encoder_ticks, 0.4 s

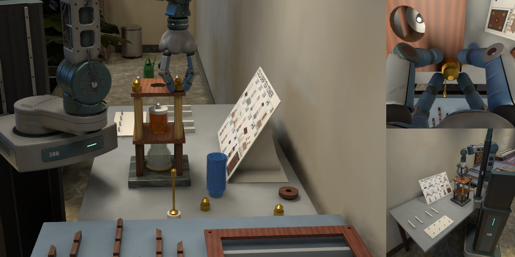R joints -24 -63 -7 116 1 71 74, 227 354 1038, 1 0 -100, 98 22 1, 37, tips 0 -28 158, 28 0 158, 0 28 157, -28 0 158. Torso joints 583. Base. Camera 1445 -501 1459, -75 56 -35, 60 80 0
1774,1327,1971,3368,2060,2854,2891,37,0,-28,158,28,0,158,0,28,157,-28,0,158,583,0,0,2048

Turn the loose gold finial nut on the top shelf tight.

1814,1282,1997,3342,2050,2857,2325,38,0,-28,157,28,0,158,0,28,157,-28,0,158,583,0,0,2048
